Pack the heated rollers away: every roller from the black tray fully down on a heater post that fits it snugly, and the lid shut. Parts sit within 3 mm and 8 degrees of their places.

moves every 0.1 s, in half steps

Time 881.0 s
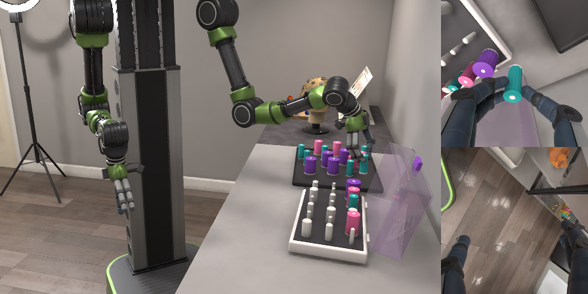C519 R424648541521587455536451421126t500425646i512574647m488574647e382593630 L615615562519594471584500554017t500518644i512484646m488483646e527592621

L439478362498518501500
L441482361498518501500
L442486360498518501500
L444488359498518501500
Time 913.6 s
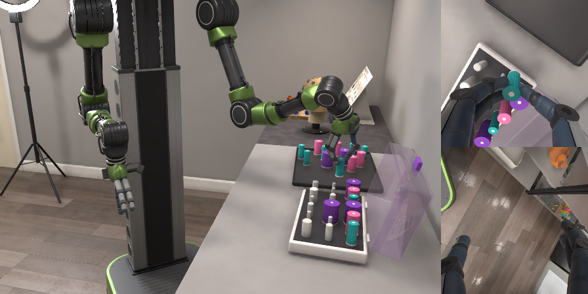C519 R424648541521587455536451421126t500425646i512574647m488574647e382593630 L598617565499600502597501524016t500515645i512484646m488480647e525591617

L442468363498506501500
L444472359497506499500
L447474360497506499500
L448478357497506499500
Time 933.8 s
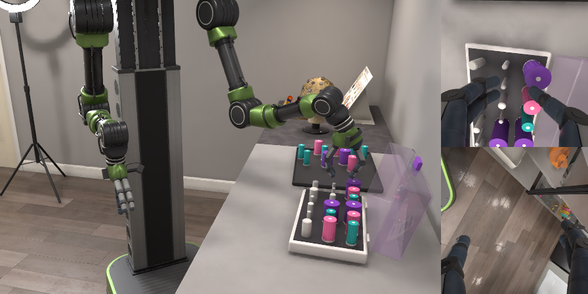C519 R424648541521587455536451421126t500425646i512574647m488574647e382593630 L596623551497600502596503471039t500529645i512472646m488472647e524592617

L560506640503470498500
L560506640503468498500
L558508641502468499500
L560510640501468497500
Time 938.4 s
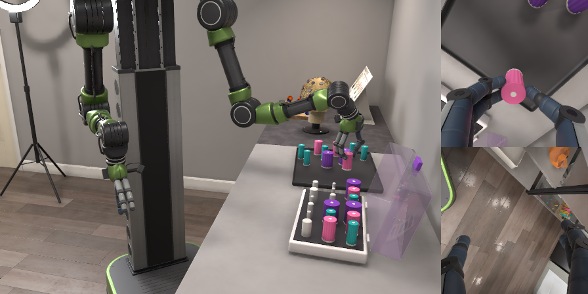C519 R424648541521587455536451421126t500425646i512574647m488574647e382593630 L615626601500600501593500537026t500522645i512480646m488479647e525595631

L430462370
L431462369500492500500
L430464367500492500500t500489496i500509497m500510497
L430468367500492500500t500490497i500508497m500509497
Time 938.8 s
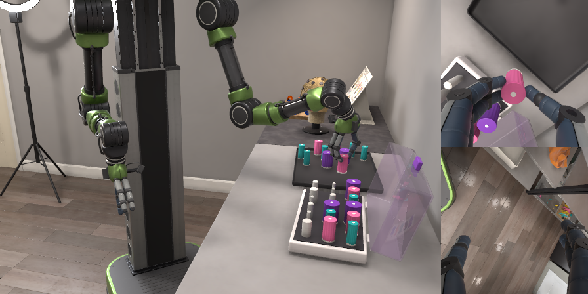C519 R424648541521587455536451421126t500425646i512574647m488574647e382593630 L606621583500600501591500540025t500522645i512480646m488479647e524593623

L432470366498492501500t500492498i500507498m500508498
L434476365498492501500
L437482363498492501500
L442490363t500491497
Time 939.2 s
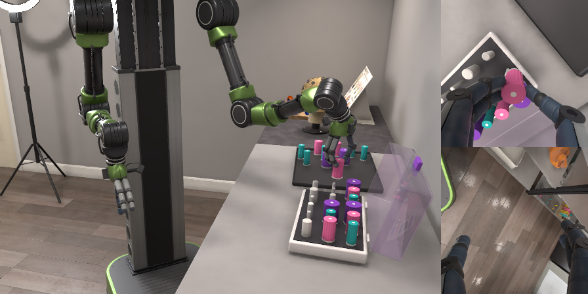C519 R424648541521587455536451421126t500425646i512574647m488574647e382593630 L595617561500600501590500545026t500522645i512479646m488479647e525589612

L446496367499494498500
L456502389
L470508425497496499500
L483510461497496499500t500491497m500509497
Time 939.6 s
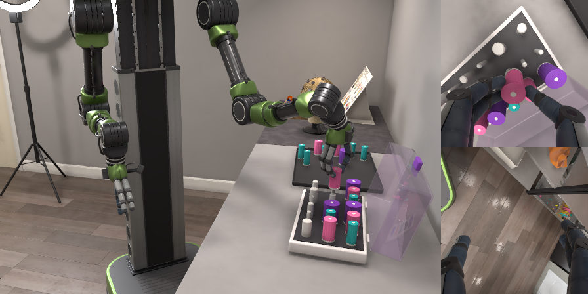C519 R424649540521587455536451421126t500425646i512574647m488574647e382593630 L586617539500600501588499547026t500522645i512479646m488479647e526584601

L492508486t500491498
hold
hold
hold
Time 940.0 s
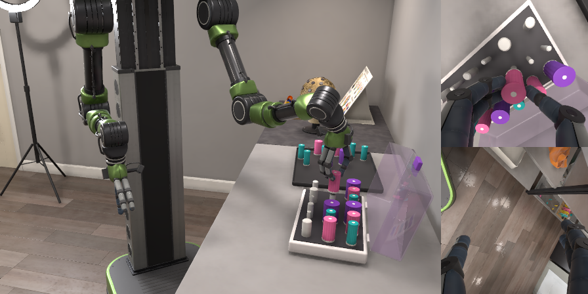C519 R424648541521587455536451421126t500425646i512574647m488574647e382593630 L586618537501600500587500549026t500522645i512479646m488479647e525584600

L498504501
L498510501
L498516501
L498518501
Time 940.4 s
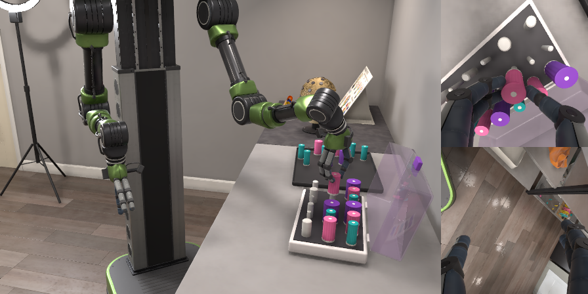C519 R424648541521587455536451421126t500425646i512574647m488574647e382593630 L586620537500600500587500549026t500522645i512479646m488479647e525584600

L498524501
L498532501498500501500
L499544503497500499500
L498552505496500500500
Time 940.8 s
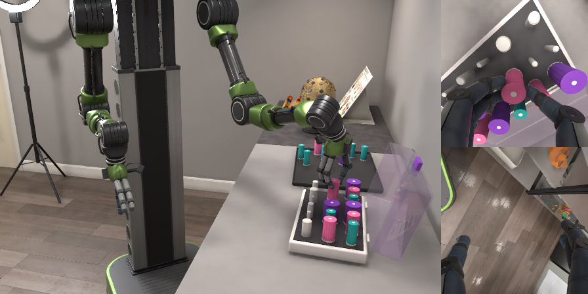C519 R424648541521587455536451421126t500425646i512574647m488574647e382593630 L586626537500600499587500549026t500522645i512479646m488479647e525584601

L499550503
L499540503
L498524501
hold
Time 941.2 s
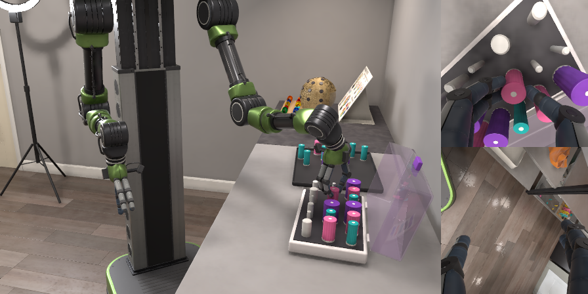C519 R424648541521587455536451421126t500425646i512574647m488574647e382593630 L586632537500600498587501549026t500522645i512479646m488479647e524585602

hold
Lt500490497
Lt500489496i500508497m500509497
Lt500487496i500509497m500510497
Lt500494498i500505499m500505499
L499500503t500501500i500500501m500501500
L499498503t500502500i500498500m500499500
L499494503t500503500i500497500m500497500
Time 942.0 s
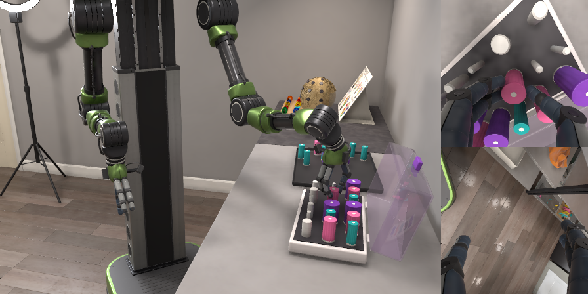C519 R424649541521587455536451421126t500425646i512574647m488574647e382593630 L585632537500600498587501549029t500524645i512478647m488478647e524586602

L499482503t500503500i500496500m500496500
L498464501i500497500
L507452521
L523452558i500499500
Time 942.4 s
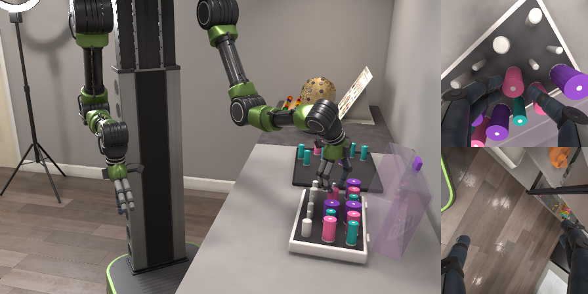C519 R424648540521587455536451421126t500425646i512574647m488574647e382593630 L586627539500600498587501548035t500527645i512475647m488475647e524585602

L541462598i500499500
L551474625500498500500
L557486638
L558496641501498502500
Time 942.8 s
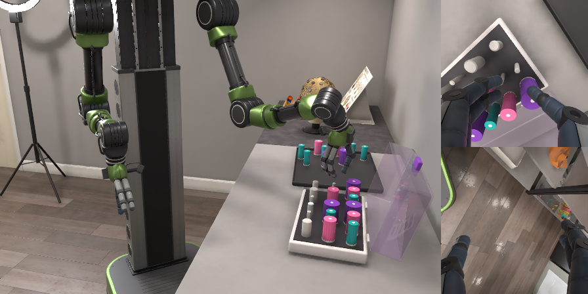C519 R424648541521587455536451421126t500425646i512574647m488574647e382593630 L593623554500600497587501549035t500527645i512474647m488474647e524590612

L557504642503498501500
L557508642503496501500
L554510642
L555512643502496499500
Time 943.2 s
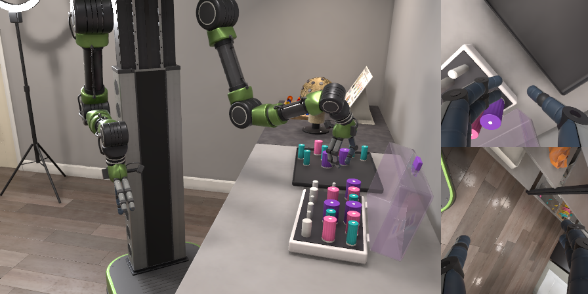C519 R424648541521587455536451421126t500425646i512574647m488574647e382593630 L604624580499600498586502551035t500527645i512474647m488474647e524593622

L555514643
L555514643502496499500
L555514643
L554514642503496501500
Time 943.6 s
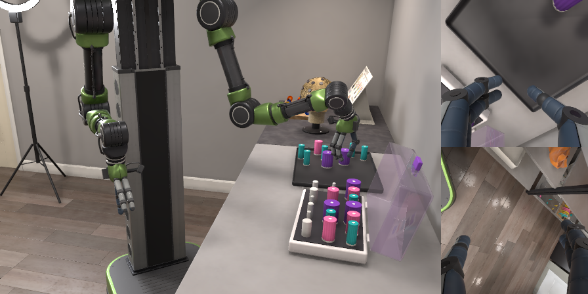C519 R424648541521587455536451421126t500425646i512574647m488574647e382593630 L613627602499600499585501552035t500527645i512474647m488474647e524595630

L556514641
L557512642
L558508641502498499500
L558506641501496497500
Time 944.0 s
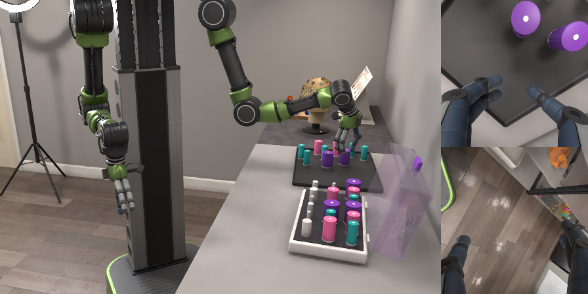C519 R424648541521587455536451421126t500425646i512574647m488574647e382593630 L622629625498600499585502553035t500527645i512474647m488474647e527594636

L560504640
L561504642501496497500
L561504642
L561504642
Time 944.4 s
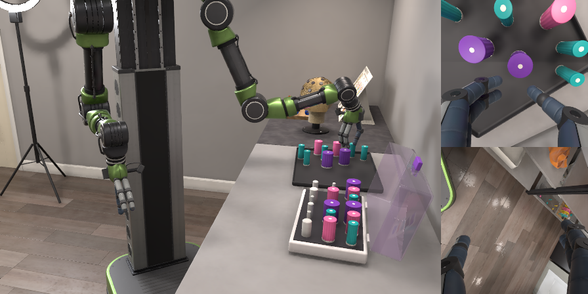C519 R424648541521587455536451421126t500425646i512574647m488574647e382593630 L633630647499600499584501555035t500527645i512474647m488474647e533593641

L560506640501498497500
L560508640
L550512619503498496500
L533514584
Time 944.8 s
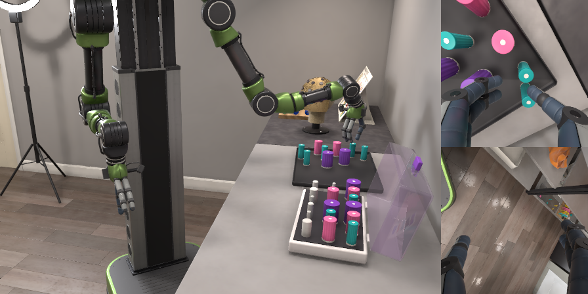C519 R424648541521587455536451421126t500425646i512574647m488574647e382593630 L642632668499600499583501555035t500527645i512474647m488474647e542588648

L516512546
L505508518
L500502504
hold
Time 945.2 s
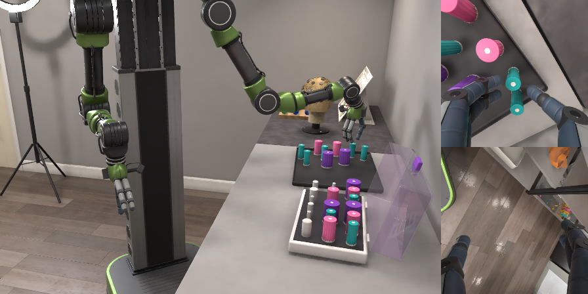C519 R424648541521587455536451421126t500425646i512574647m488574647e382593630 L644634671500600500583500556035t500527645i512474647m488474647e544587650

hold
L498512501i500501500m500501500
L498526501t500496499i500503499m500504499
L497536499t500498500i500502500m500502500
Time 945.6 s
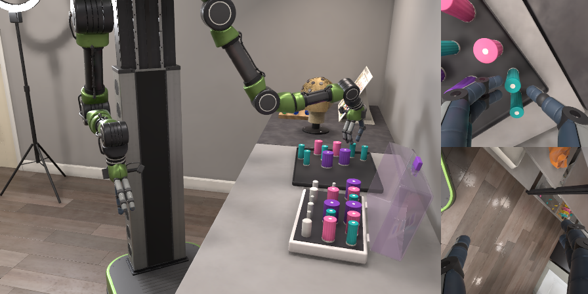C519 R424648541521587455536451421126t500425646i512574647m488574647e382593630 L644636672500600500583500556032t500525645i512476646m488476646e544587650

L497536499t500496499i500504499m500504499
L497526499t500501500i500499500m500500501
Lt500500501i500500501m500499500
Lt500501501i500499501
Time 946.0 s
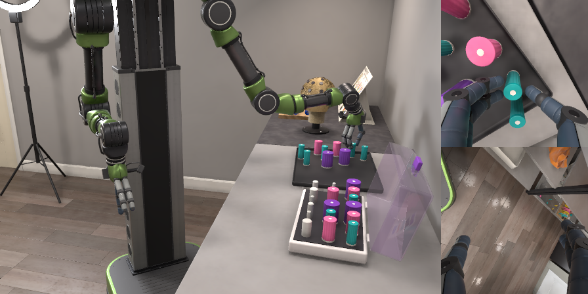C519 R424648541521587455536451421126t500425646i512574647m488574647e382593630 L644640671500600500583500556031t500525645i512476646m488477647e543587650

L498500501
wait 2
L498500501t500495500i500506500m500505500
hold
Lt500495500i500506500m500505500
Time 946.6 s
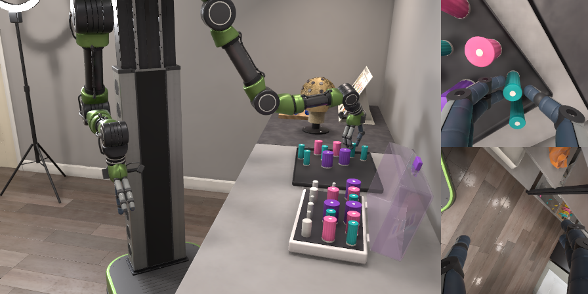C519 R424648541521587455536451421126t500425646i512574647m488574647e382593630 L644641672500600500583500556027t500523646i512479647m488478647e543587650

L497500499t500495500i500506500m500505500
Lt500495500i500506500m500505500
L497496499t500499500i500502499m500502500
L498480501t500495498i500505498m500503499
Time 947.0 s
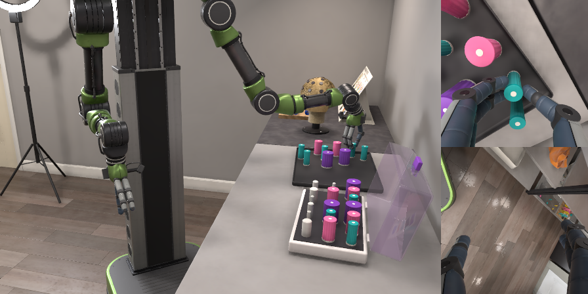C519 R424648541521587455536451421126t500425646i512574647m488574647e382593630 L644641671500600500583499556019t500519646i512483648m488482647e543587650

L498460497t500490495i500508496m500506497
L496438472500504500500t500486494i500511496m500509496
L490426441500510500500
L483420409500516500500t500489496m500510497
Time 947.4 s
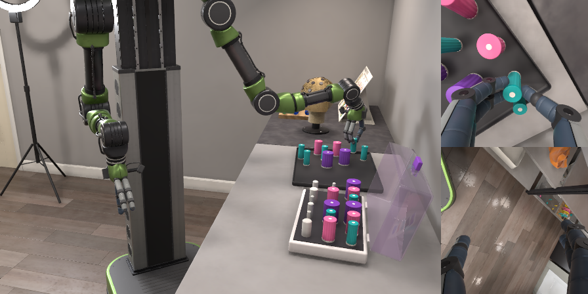C519 R424648541521587455536451421126t500425646i512574647m488574647e382593630 L644633668500600500584499554016t500517644i512484647m488483646e543588649

L476422387499520498500
L468428373500522500500
L463438367500524500500
L453450363498526501500
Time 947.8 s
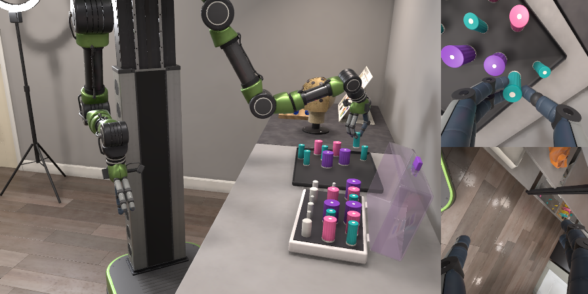C519 R424648541521587455536451421126t500425646i512574647m488574647e382593630 L640623652501600501589499546016t500517645i512484647m488483646e540590643

L447460365498526501500
L440468364499528503500
L437474363499528503500
L435478362499528503500
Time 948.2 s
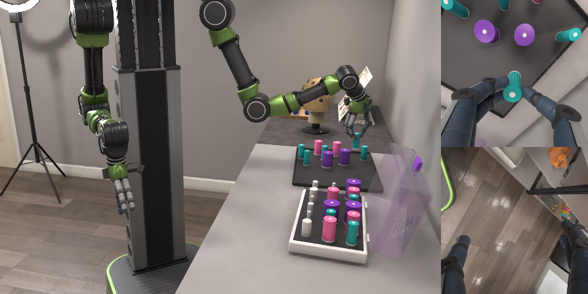C519 R424648541521587455536451421126t500425646i512574647m488574647e382593630 L632617630501600501595499532016t500517645i512484647m488483646e535592637

L433482363498528501500
L433482363498528501500
L433484363498530501500
L431484364499530503500
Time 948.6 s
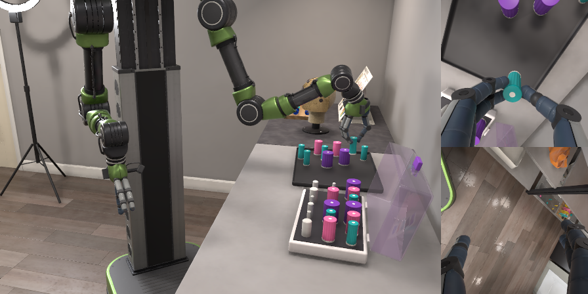C519 R424648541521587455536451421126t500425646i512574647m488574647e382593630 L622614608500600501599499517016t500517645i512484647m488483646e530593632

L431486364498530501500
L433484363498528501500
L433486363498528501500
L435486362498528501500
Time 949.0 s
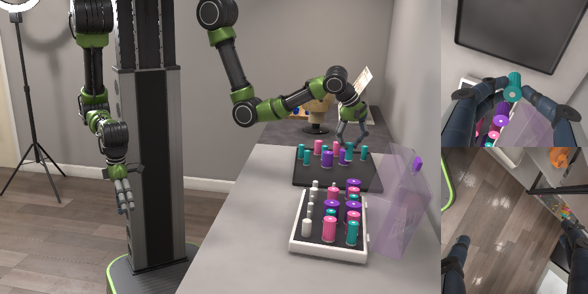C519 R424648541521587455536451421126t500425646i512574647m488574647e382593630 L610612584500600500600500499016t500517645i512484647m488483646e527593625

L434488365498530501500
L434490365498530501500
L434490365498530501500
L433492363497528499500
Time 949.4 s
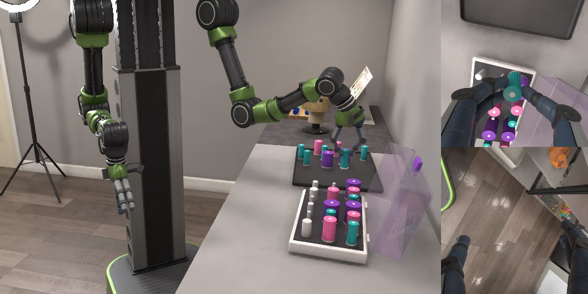C519 R424648541521587455536451421126t500425646i512574647m488574647e382593630 L600610562500600500598500483016t500517645i512484647m488483646e526591618

L433498363497528499500
L433502363497526499500
L435510367498526501500
L440518380498524501500
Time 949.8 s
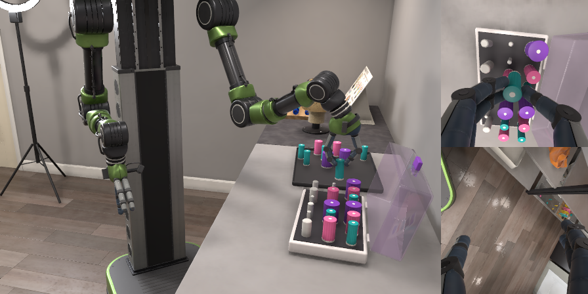C519 R424648541521587455536451421126t500425646i512574647m488574647e382593630 L589611540500600500595500468016t500517645i512484647m488483646e524588609

L448528399498522501500
L463536434500518500500
L479540463500514500500
L490530487
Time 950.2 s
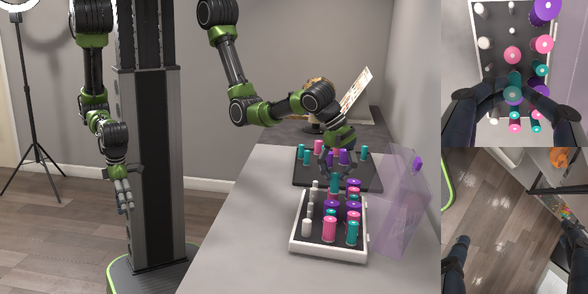C519 R424649540521587455536451421126t500425646i512574647m488574647e382593630 L583616526500600500591500458016t500517645i512484647m488483646e523586603

L496518497
hold
Lt500490497i500511496m500511496
hold
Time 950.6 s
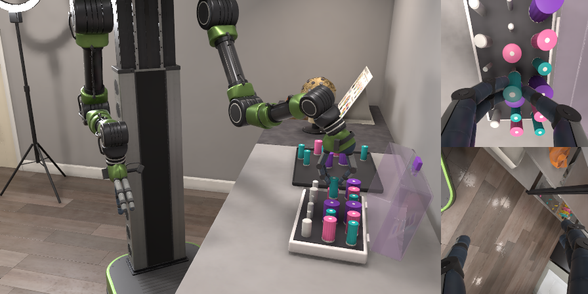C519 R424648541521587455536451421126t500425646i512574647m488574647e382593630 L582618526500600500590501456016t500517645i512484647m488483646e523587604

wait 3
L499498503
hold
hold
L499502503
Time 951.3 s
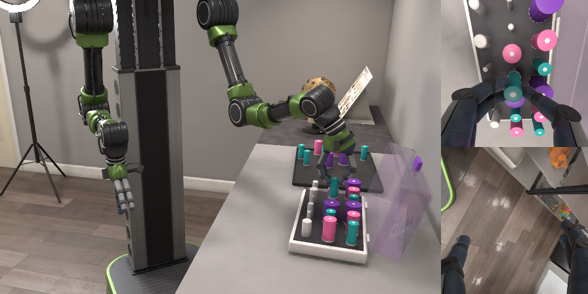C519 R424648541521587455536451421126t500425646i512574647m488574647e382593630 L582618526500600500590500457016t500518645i512484647m488483646e523587604

L497508504
L497514504
L497518504
L499524503
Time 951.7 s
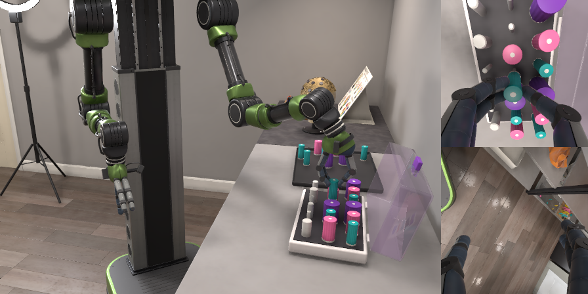C519 R424648541521587455536451421126t500425646i512574647m488574647e382593630 L582620526500600500590501457016t500518645i512484647m488483646e522587604

L501532502498500501500
L502544503497500504500
L502552503
L500550504
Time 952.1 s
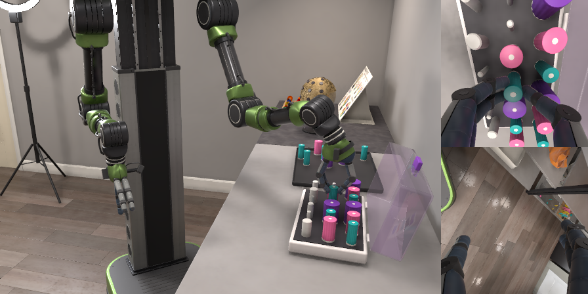C519 R424648541521587455536451421126t500425646i512574647m488574647e382593630 L583625526499600500590501457017t500518645i512485647m488483646e522588606

L499540503
L499526503
hold
hold
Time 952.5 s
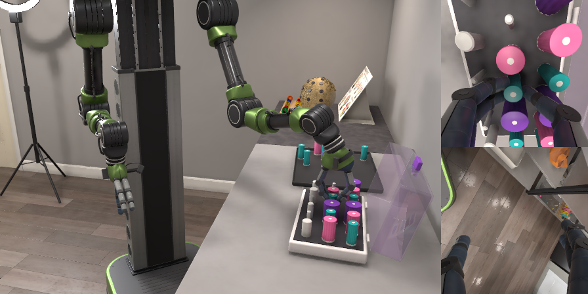C519 R424648540521587455536451421126t500425646i512574647m488574647e382593630 L582632526498600499590502457016t500518645i512485647m488483646e522588607

hold
L499498503t500491497i500507497m500507497
Lt500497499i500502499m500502499
L499494503t500501500i500499500m500499500
L499488503t500502500i500498500m500498500
L499474503t500503500i500497500m500497500
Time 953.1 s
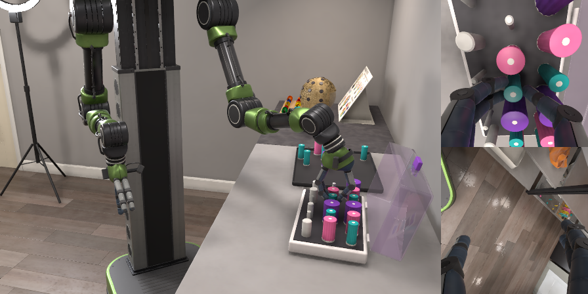C519 R424649540521587455536451421126t500425646i512574647m488574647e382593630 L583631527498600499590502457021t500520645i512483647m488481646e522588607

L500460509500498500500t500504500i500496500m500496500
L504450544500494500500t500505500i500494500m500495500
L508452587500488500500t500503500m500497500
L511464627500482500500
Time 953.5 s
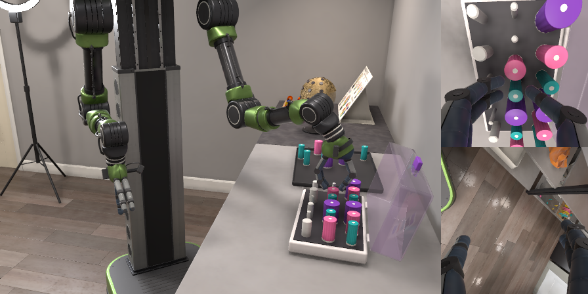C519 R424649540521587455536451421126t500425646i512574647m488574647e382593630 L584624534498600499592501460030t500524645i512477647m488477646e521589609

L511478647500478500500
L511492654502474499500
L511502654502472499500
L508508654503470501500
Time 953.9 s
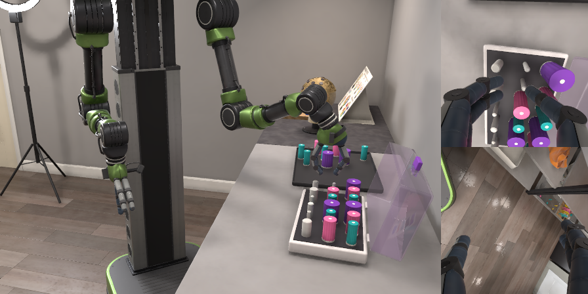C519 R424648541521587455536451421126t500425646i512574647m488574647e382593630 L585623555499600499596501471031t500524645i512476647m488477646e516595623

L508512654501468502500
L508514654501466502500
L508514654502466499500
L507514652502466499500
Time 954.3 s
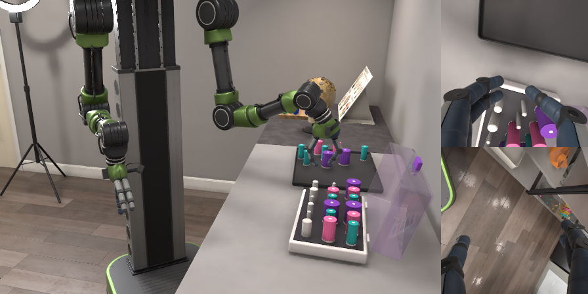C519 R424648541521587455536451421126t500425646i512574647m488574647e382593630 L587625582498600498600502491031t500524645i512476647m488477646e509598635

L505512653502466499500
L505512653502466499500
L504512654502466499500
L504512654502466499500
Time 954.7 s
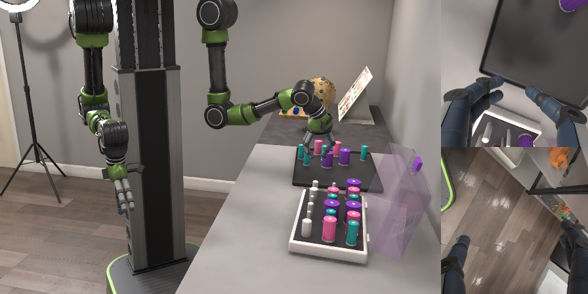C519 R424648541521587455536451421126t500425646i512574647m488574647e382593630 L588627603499600498600501508031t500524645i512476647m488477646e500600643

L504512654503466501500
L504514654504466500500
L505514653503468498500
L504518654503470498500
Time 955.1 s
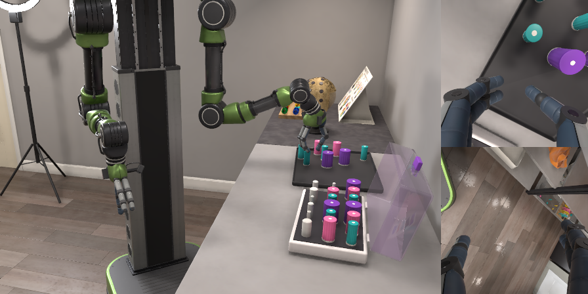C519 R424648541521587455536451421126t500425646i512574647m488574647e382593630 L589629628499600498597501526031t500524645i512476647m488477646e494600645

L504518647503474498500
L501520612503478498500
L502520572503484498500
L501514534502490499500
